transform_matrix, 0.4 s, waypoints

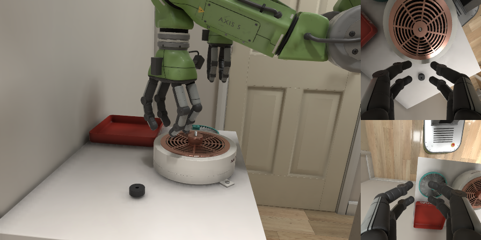R 369 -273 179, 0 0 -100, 0 100 0, 30, tips 18 -23 147, 18 23 147, -18 23 147, -18 -23 147. L 509 44 122, 1 0 -100, -71 71 0, 38, tips 18 27 147, 18 -27 146, -18 -27 146, -18 27 146. Base. Camera 515 586 298, -5 -96 -29, -100 3 5
right matrix: -1.000 0.000 -0.002 0.369 0.000 1.000 0.001 -0.273 0.002 0.001 -1.000 0.179; gripper: 0.030; thumb: 0.018 -0.023 0.147; index: 0.018 0.023 0.147; middle: -0.018 0.023 0.147; ring: -0.018 -0.023 0.147
left matrix: -0.705 -0.709 0.007 0.509 -0.709 0.706 0.005 0.044 -0.008 -0.001 -1.000 0.122; gripper: 0.038; thumb: 0.018 0.027 0.147; index: 0.018 -0.027 0.146; middle: -0.018 -0.027 0.146; ring: -0.018 0.027 0.146
base: 0.000 0.000 0.000

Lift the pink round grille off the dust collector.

left matrix: -0.706 -0.708 -0.001 0.453 -0.708 0.706 0.003 -0.017 -0.001 0.003 -1.000 0.103; gripper: 0.037
